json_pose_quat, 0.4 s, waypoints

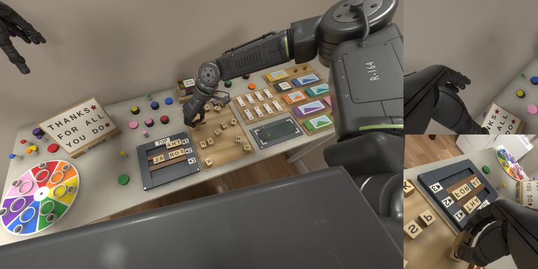R 440 -67 92, 4 -16 -99, -32 93 -16, 22, tips 12 22 104, 20 56 106, 5 57 105, -8 34 49, -18 34 44. L 481 259 393, 0 0 -100, -100 0 0, 81, tips 13 10 103, 18 -89 104, 3 -90 105, -11 -90 102, -24 -88 86. Base. Head -13 61. Camera 117 -14 590, 47 -10 -88, -22 -98 0
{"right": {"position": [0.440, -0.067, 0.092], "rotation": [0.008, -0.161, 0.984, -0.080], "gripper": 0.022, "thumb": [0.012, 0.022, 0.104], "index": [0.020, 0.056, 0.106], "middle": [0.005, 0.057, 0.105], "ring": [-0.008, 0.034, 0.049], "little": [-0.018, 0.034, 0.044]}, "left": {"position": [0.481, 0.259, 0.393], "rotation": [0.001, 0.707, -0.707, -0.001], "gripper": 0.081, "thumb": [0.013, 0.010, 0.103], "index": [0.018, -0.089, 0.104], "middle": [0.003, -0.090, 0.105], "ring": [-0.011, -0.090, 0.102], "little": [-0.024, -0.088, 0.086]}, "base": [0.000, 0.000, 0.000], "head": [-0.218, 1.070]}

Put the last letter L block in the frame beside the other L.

{"right": {"position": [0.406, 0.012, 0.092], "rotation": [-0.020, 0.160, 0.980, -0.120], "gripper": 0.007, "thumb": [0.014, 0.033, 0.102], "index": [0.019, 0.051, 0.104], "middle": [0.005, 0.052, 0.104], "ring": [-0.008, 0.034, 0.048], "little": [-0.018, 0.035, 0.043]}, "left": {"position": [0.481, 0.260, 0.393], "rotation": [0.000, 0.707, -0.707, 0.000]}}
